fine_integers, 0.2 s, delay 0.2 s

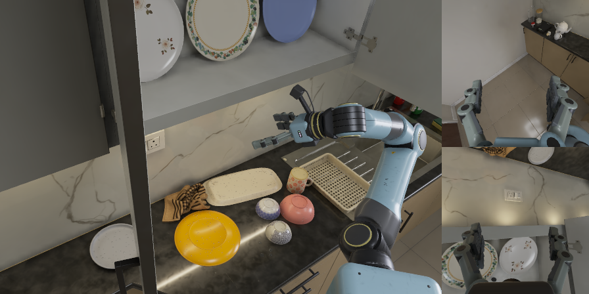R 301 -445 625, 75 -33 -57, 41 91 2, 104. L 248 496 692, 80 24 -55, 13 -96 -23, 104. Camera 332 326 1228, 8 -75 -66, -98 -17 7
30114,-44492,62522,4666,21347,-2183,10399,24799,49630,69213,-25531,-178,-13131,10395

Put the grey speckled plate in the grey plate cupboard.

30852,-44296,61674,4223,21529,-2350,6394,24793,49636,69153,-25535,-178,-13127,10400
